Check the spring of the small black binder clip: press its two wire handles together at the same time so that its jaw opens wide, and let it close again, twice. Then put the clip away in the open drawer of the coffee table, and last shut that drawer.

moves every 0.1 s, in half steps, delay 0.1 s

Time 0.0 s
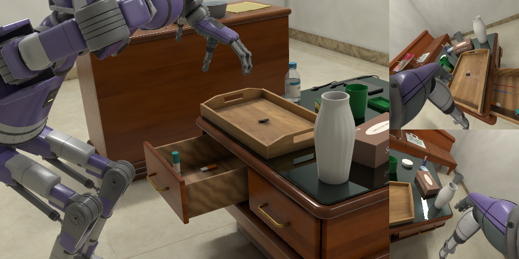C523 R513594567500600500593500464096t515488623i521606624m504606625r487607622e447549512 L491600690500600500406500535096t515512623i521394624m504394625r487393622e416601714

hold
Lm500502500
Li498500500m500519499r500511501
Li496500500m500544485r500542494
Li495500500m502556462r502564467
Lm502543456r503553448
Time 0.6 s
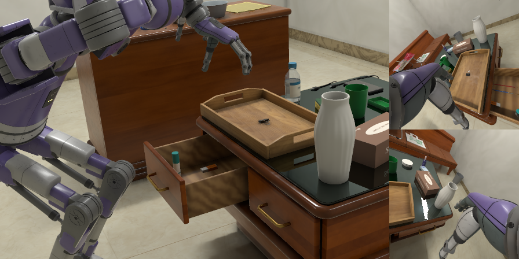C523 R513594567500600500593500464096t515488623i521606624m504606625r487607622e447549512 L491600690500600500406500535087t515512623i518395624m504426618r487421621e416601714

Li498500500m502519467r503526454
Lr501503475
Lm500501493r500500491
Lm500500496r500499496
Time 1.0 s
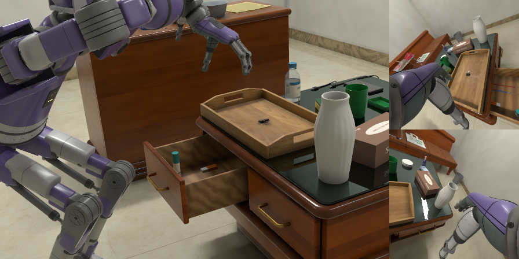C523 R513594567500600500593500464096t515488623i521606624m504606625r487607622e447549512 L491600690500600500406500535072t515512623i516395624m506456578r490460569e416601714

Rm500498500 Lr500500498
Ri498500500m500481499r500489501
Ri496500500m500456485r500458494
Ri495500500m502444462r502436467
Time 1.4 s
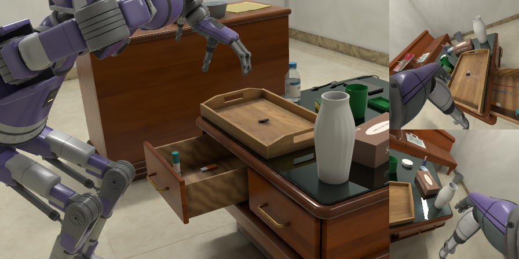C523 R513594567500600500593500464096t515488623i520606624m504595625r487600622e447549512 L491600690500600500406500535072t515512623i516395624m506456575r490460566e416601714

Rm502457456r503448447
Ri498500500m502481467r502476456
Rr501495477
Rm500499493r500499493
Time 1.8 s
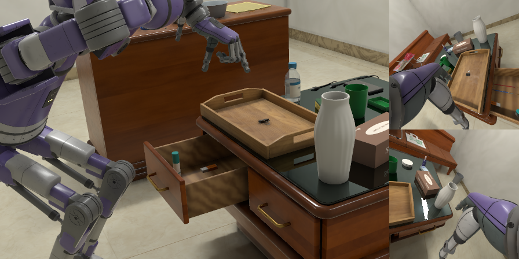C523 R513594567500600500593500464071t515488623i516604624m506544580r490540573e447549512 L491600690500600500406500535072t515512623i516395624m506456575r490460566e416601714

Rm500500496r500500495
L503516497t500494501i499505501
L509540494t500489501i499511501
L517568489500496500500t500488501i500511501
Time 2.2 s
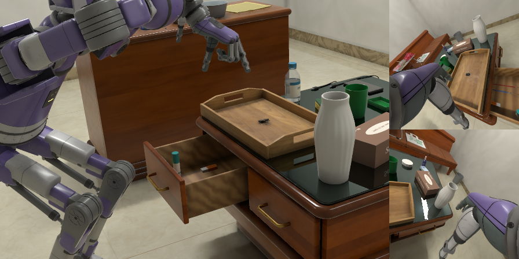C523 R513594567500600500593500464072t515488623i516605624m506544575r490540567e447549512 L491602689500600500406500535067t515509624i515398625m506456575r490460566e416602714

L522586484500488500500t500487500i500512500
L525596481500482500500t500487500i500513500
L527600479500480498500t500487500i500513500
L531598478500478498500t500487500i500513500
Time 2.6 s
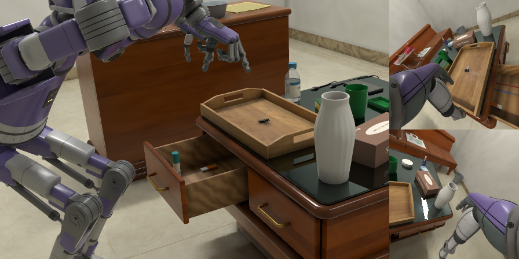C523 R513594567500600500593500464072t515488623i516605624m506544575r490540566e447549512 L496621686499600500404499526043t515493624i515414625m506456575r490460566e411606711

L538594475500476498500t500487499i501511499m500500498r500500499
L547588471500474498500t499500500i500501500m500500499r499500500
L556582467498472498500t500499500i500501500r500500501
L567568463498470498500t501488498i501514498m500500499r500500499
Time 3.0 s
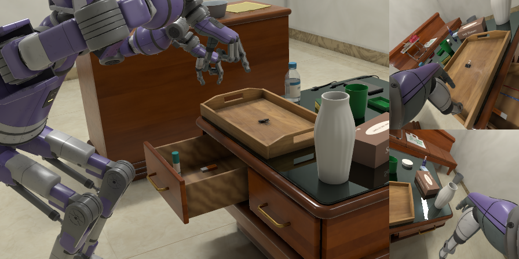C523 R513594567500600500593500464072t515488623i516605624m506544575r490540566e447549512 L505641680500600500400500509028t515483624i515424625m506456573r490460566e412610710

L577558457500468498500t501499500i500501500m500500501r501500500
L584544452500468498500t501491499i501509499m500501500r500500499e601506487
L588532453500470498500t499506501i499492501m500500501r500500501e607508476
L594522455501468496500e611516460
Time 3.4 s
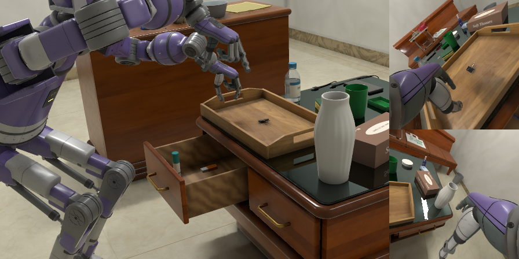C523 R513593567500600500593500464072t515488623i516605624m506544575r490540566e447549512 L520652671500600500401500487018t516477624i516431624m506457574r490460566e429612708

L593516457501468496500e602532442
L587512457500468498500
L583514458500466498500t500501500
L567518463500472498500
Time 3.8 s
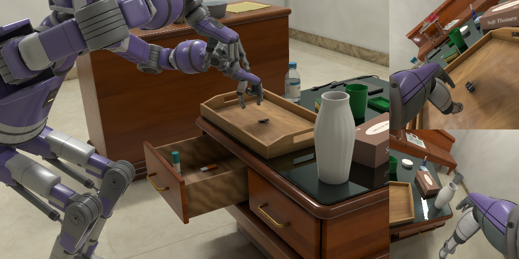C523 R513594567500600500593500464072t515488623i516605624m506544575r490540566e447549512 L539656662501600501407501464026t515482624i515424625m506456574r490460566e451618697

L544526475500484498500
L523524487500492498500
L511514496
hold
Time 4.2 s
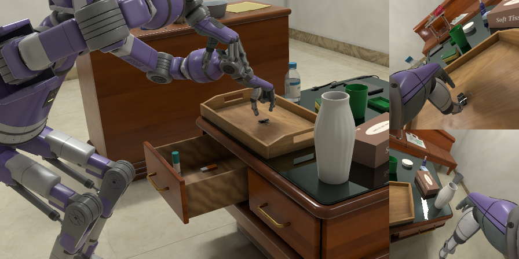C523 R513594567500600500593500464072t515488623i516605624m506544575r490540566e447549512 L547661657501600501411502454027t515482624i515424625m506456574r490460566e460623684

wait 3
L500500500
L498504498498502500500
L497508497498504500500
L497508497498506500500
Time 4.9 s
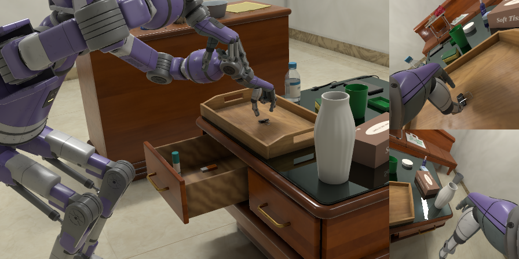C523 R513594567500600500593500464072t515488623i516605624m506544575r490540566e447549512 L547662657502600501411502455027t515482624i515424625m506456574r490460566e460624684

L499508496500506500500
L498512498
L498514498
L500512500
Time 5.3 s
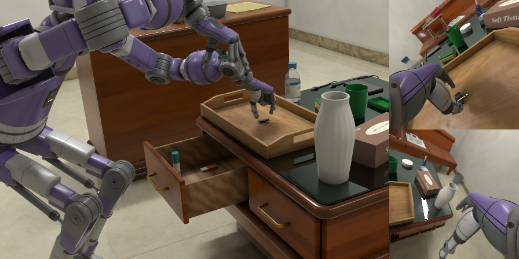C523 R513594567500600500593500464072t515488623i516605624m506544575r490540566e447549512 L547663656502600501409502458027t515482624i515424625m506456574r490460566e459624684

L500510500
L500512500
L500512500
L500512500
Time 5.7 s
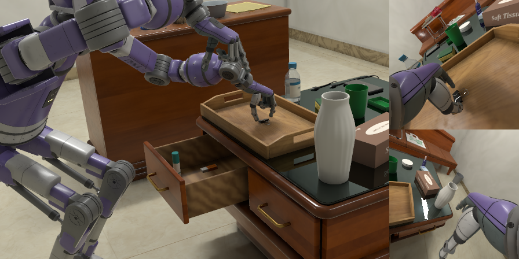C523 R513594567500600500593500464072t515488623i516605624m506544575r490540566e447549512 L547666656502600500409502458027t515482624i515424625m506456574r490460566e458625684

L500512500
L500512500
L500512500
L500500500
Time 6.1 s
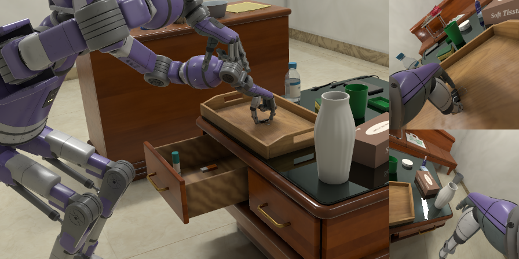C523 R513594567500600500593500464072t515488623i516605624m506544575r490540566e447549512 L547668656502600500409502458027t515482624i515424625m506456574r490460566e458626683

hold
hold
hold
hold
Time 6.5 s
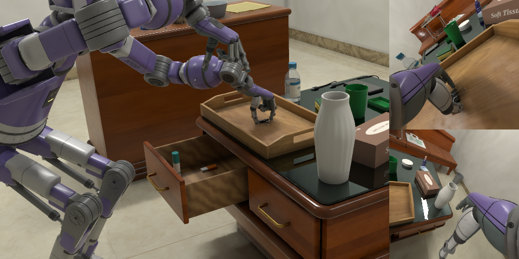C523 R513594567500600500593500464072t515488623i516605624m506544575r490540566e447549512 L547668656502600500409502458027t515482624i515424625m506456574r490460566e458626683

hold
Lt500499500
Lt500495500i500504500
hold
Li500504500
Lt500496500i500504500
Lt500496500i500504500
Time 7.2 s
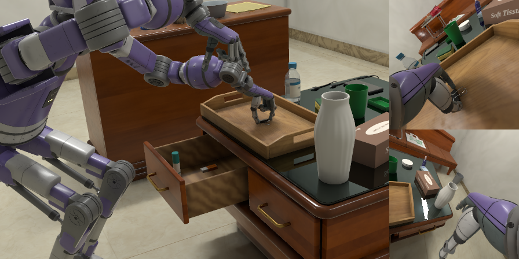C523 R513594567500600500593500464072t515488623i516605624m506544575r490540566e447549512 L547668656502600500409502458021t515478624i515427625m506456574r490460566e458626683

Li500504500
Lt500496500i500504500
Lt500499500i500501500
Lt501493499i501506499m500500499r500500499
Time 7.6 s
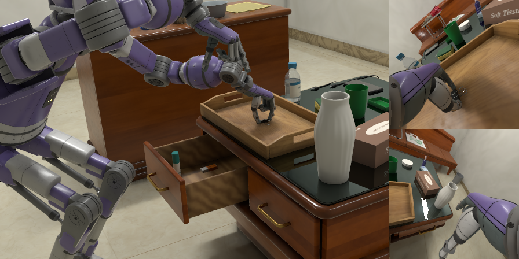C523 R513594567500600500593500464072t515488623i516605624m506544575r490540566e447549512 L547668656502600500409502458017t515476624i515431625m506456574r490460566e458626683

Lt501487497i501512497m500500497r500500497
Lt502483495i502516495
Lm500500497r500500497
Lt501484496i502516496m500500497r500500497
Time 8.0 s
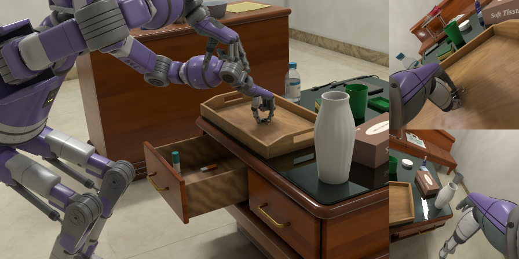C523 R513594567500600500593500464072t515488623i516605624m506544575r490540566e447549512 L547668656502600500409502458014t515473624i516433625m506456572r490460564e458626683

Lt501484496m500500497
Lm500500497r500500497
Lm500500497r500500497
Rt500501500i500499500
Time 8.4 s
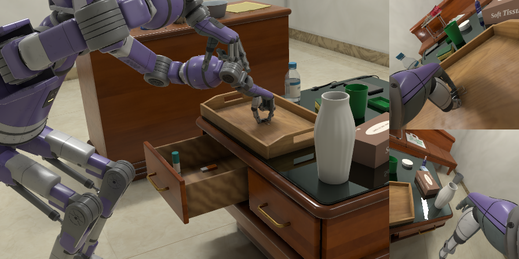C523 R513594567500600500593500464072t515488623i516605624m506544575r490540566e447549512 L547668656502600500409502458013t515473624i516433625m506456568r490460561e458626683

R500502508501494496500t500506502i499494502 L500488500m500500497r500499497
R500502518504488493500t500511501i499489501 L498474500498502500500
R501506533506480489500t500515501i500485501 L498460502494508501500
R500508547507474485500t500512500i500488500 L495456503487516503500m500499498r500499499
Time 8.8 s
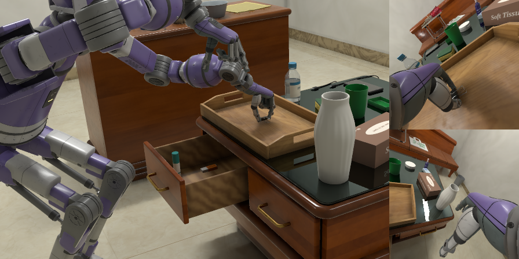C523 R513594569503600501595498468064t515493624i515600625m506544575r490540566e447549512 L547666656502600500409502458013t515473624i516433625m506456565r490459557e458625684

R502512560508470483500t500510500i500490500 L493450503482524506500
R502512566508468483500t500511500i500488500 L489446502478528506500
R504516568510470484500t500513500i500488500 L485446501478528506500i502516495r500499499
R503516572510470484500t500511500i500489500 L484446501478528506500
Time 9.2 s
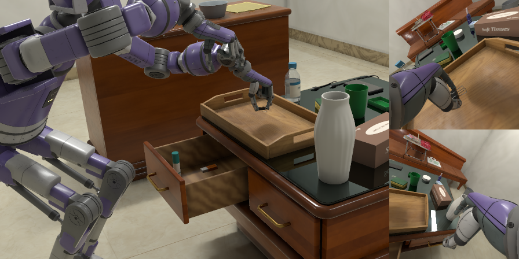C523 R514596581513599508599488488041t515508625i515584626m506544575r490540566e449553512 L545656656498599488404495473014t515473624i516433625m506455563r490458556e457620691

R504520577510470484500t500509500i500488500 L482450500478530506500
R506520577508470483500t500509500i500495500 L482454500476528507500
R506522577508470483500t500508500i500494500 L480458500478528508500
R506522579510468484500t500505499i500492499m500500499r500500499 L478458499478528506500
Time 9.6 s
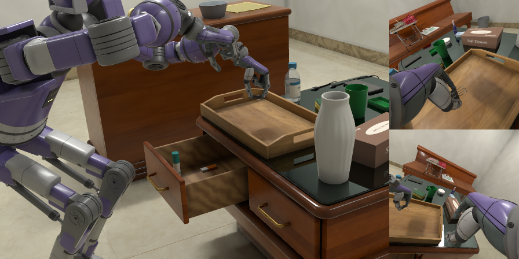C523 R515600597522596517597476509021t515520625i515570626m506544575r490540566e452559516 L541645655490596474401488495014t515473624i515433625m506455563r490457556e455614697

R508522579510470484500t500500499i500499500 L476462499478528506500
R508524579510470484500t500504499i500495499 L478464499476530507500
R508526577510470484500t501518496i502484495m500500498r500500498 L480468498476530507500
R509526572510470484500t500501501i499500500m500500501r500500501 L480472498478528506500
